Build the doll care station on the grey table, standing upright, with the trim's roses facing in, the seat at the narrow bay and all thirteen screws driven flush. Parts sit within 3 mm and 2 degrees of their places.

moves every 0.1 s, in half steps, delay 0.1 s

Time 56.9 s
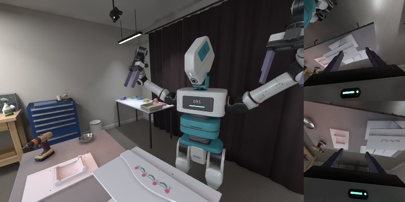C512 R458521469463588471562500422090e475514542 L607512360469594485546500411090e671502400

L500500500
hold
hold
hold
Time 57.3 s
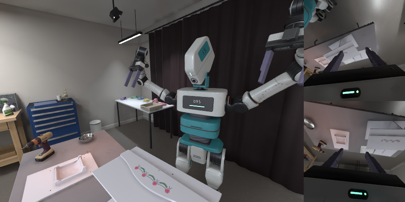C512 R458521470462588470562500422090e476515544 L607512360469594484546500411090e671502400

R502504497500500500538
R510520470500502500500e491502483
R522540439500504497500
R533558414500510493500
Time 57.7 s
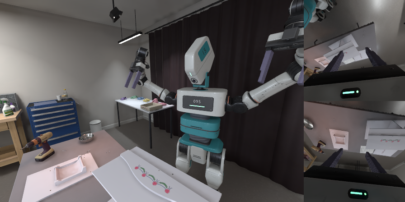C512 R460525464463588471561500421115e474514540 L607511360469594484546500411090e671502400

R540568402500516487500
R545574398497522480500
R548576398497528475500
R548576398497536470500e506474416
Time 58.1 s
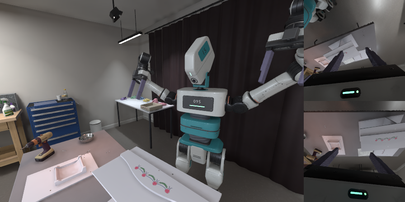C512 R470541442470592476546492412128e474509525 L607511360469594484546500411090e671502400

R548578398498542466500e508480410
R548578398496546462500e505494408
R547580400496550459500e504508410
R544580400496552459500e502518411
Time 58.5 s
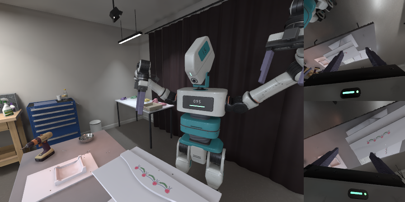C512 R480558420489598483510484402128e475507505 L607512360469594484546500411090e671502400

R542580399496554459500e502528416
R539582399496554459500e501538420
R537584400496552459500e500548424
R532584396496550459500e502556426
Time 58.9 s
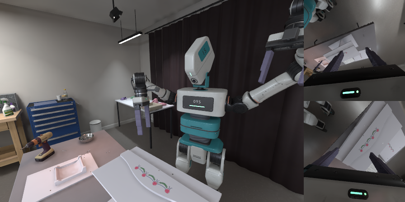C512 R489577398512597481466486407128e476515486 L607512360469594484546500411090e671502400

R526584397495548464500e505560428
R521580403496542469500e508562433
R516572414497534475500e512560441
R509556432496524482500e514550453
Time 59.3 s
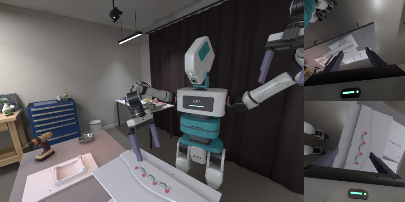C512 R494592380527593475439496420128e478525474 L607511360469594484546500411090e671502400

R505540451497516488500e513536470
R501518473496510495500
hold
R498498499498500499500
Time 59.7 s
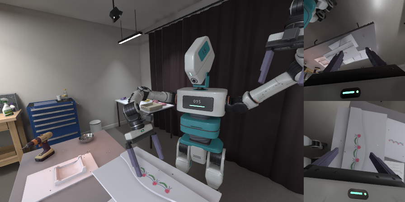C512 R495600371531590470431500427128e480533466 L607512360469594484546500411090e671502400

hold
hold
hold
hold
R501522498499500502500
